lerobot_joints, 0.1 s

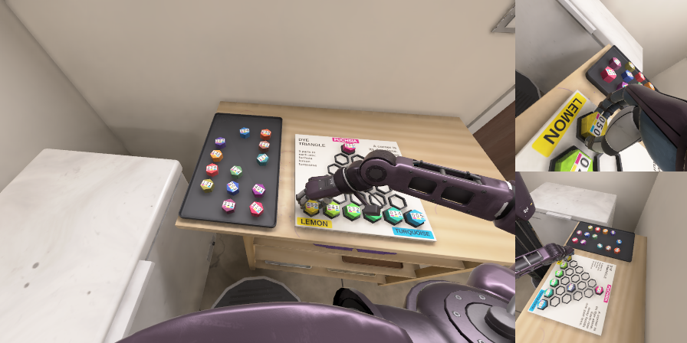R joints 55 75 -78 125 93 -46 -40, 344 -178 884, 0 0 -100, 19 98 0, 31, tips 12 18 105, 20 61 105, 5 61 105, -9 36 47, -18 35 43. Torso joints 674. Base. Camera 122 -9 1385, 57 -4 -82, -8 -100 0
{"j1.pos": 55.2, "j2.pos": 75.4, "j3.pos": -78.1, "j4.pos": 125.2, "j5.pos": 93.2, "j6.pos": -46.1, "j7.pos": -39.6, "grip.pos": 38, "thumb_x.pos": 12.4, "thumb_y.pos": 17.6, "thumb_z.pos": 104.5, "index_x.pos": 19.9, "index_y.pos": 61.1, "index_z.pos": 105.4, "middle_x.pos": 5.3, "middle_y.pos": 61.2, "middle_z.pos": 105.1, "ring_x.pos": -8.9, "ring_y.pos": 35.7, "ring_z.pos": 47.3, "little_x.pos": -18.3, "little_y.pos": 35.1, "little_z.pos": 43.1, "t1.pos": 674.0, "forward.pos": 0.0, "left.pos": 0.0, "turn_left.pos": 0.0}

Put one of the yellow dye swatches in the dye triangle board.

{"j1.pos": 55.1, "j2.pos": 75.4, "j3.pos": -78.1, "j4.pos": 125.2, "j5.pos": 93.2, "j6.pos": -46.1, "j7.pos": -39.6, "grip.pos": 37, "thumb_x.pos": 12.4, "thumb_y.pos": 16.6, "thumb_z.pos": 104.5, "index_x.pos": 19.9, "index_y.pos": 62.1, "index_z.pos": 105.4, "middle_x.pos": 5.3, "middle_y.pos": 62.2, "middle_z.pos": 105.1, "ring_x.pos": -9.1, "ring_y.pos": 36.0, "ring_z.pos": 47.2, "little_x.pos": -18.0, "little_y.pos": 35.1, "little_z.pos": 43.1, "t1.pos": 674.0, "forward.pos": 0.0, "left.pos": 0.0, "turn_left.pos": 0.0}
